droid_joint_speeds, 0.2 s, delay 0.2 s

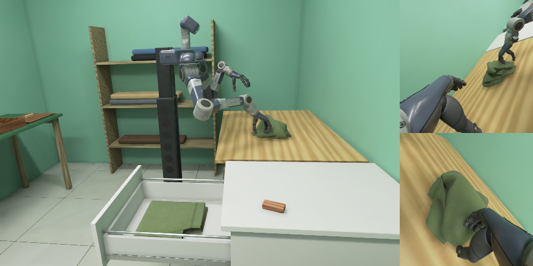R joints 61 56 -96 98 43 -54 21, 507 -181 241, 0 0 -100, 93 38 0, 48, tips 15 15 124, 21 78 126, 4 79 125, -12 79 122, -27 81 109. L joints 46 26 -9 129 63 -110 -24, 393 233 453, 28 -20 -94, -77 54 -34, 96, tips 15 12 123, 21 -105 124, 4 -106 126, -12 -107 122, -27 -104 103. Torso joints 586. Base. Camera 350 -1801 747, -13 94 -30, 99 12 -4

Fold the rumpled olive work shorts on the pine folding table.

[0.03, -0.05, -0.04, -0.03, -0.04, 0.05, -0.02, 0.50, 0.000, 0.000, 0.000, 0.000, 0.000, 0.000, 0.000, 0.000, 0.000, 0.000, 0.000, 0.000, 0.000, 0.000, 0.000, 0.00, 0.00, 0.00, 0.00, 0.00, 0.00, 0.00, 0.00, 0.000, 0.000, 0.000, 0.000, 0.000, 0.000, 0.000, 0.000, 0.000, 0.000, 0.000, 0.000, 0.000, 0.000, 0.000, 0.000, 0.000, 0.000, 0.00]
